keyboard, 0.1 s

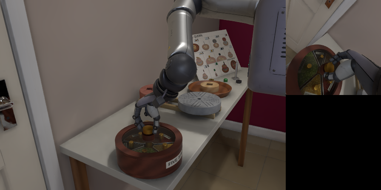R -3 319 574, -1 100 -1, -76 0 65, 35, tips 12 15 105, 20 63 106, 6 63 105, -8 33 56. Base. Camera 418, -2 36 93, 100 5 0

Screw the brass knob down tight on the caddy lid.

> q11 x1
